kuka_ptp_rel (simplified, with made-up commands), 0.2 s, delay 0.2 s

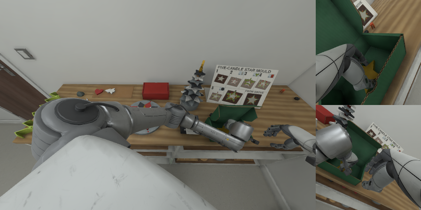R joints 22 68 -33 128 49 -52 28, 577 -282 205, 12 8 -99, 84 53 14, 29, tips 15 28 134, 24 74 136, 6 74 135, -12 74 131. L joints 55 -1 -77 66 15 -76 91, 640 -161 20, 1 0 -100, -100 -8 -1, 29, tips 13 -18 134, 15 -79 135, 7 -48 68, -11 -47 60. Torso joints 843. Base. Head 36 51. Camera 117 41 696, 51 37 -78, 59 -81 0

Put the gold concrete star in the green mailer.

R: GRIP(29.9)
L: PTP_REL {A1 -0.05, A2 0.06, A3 0.01, A4 0.12, A5 -0.04, A6 -0.05, A7 0.00}
L: GRIP(14.0)
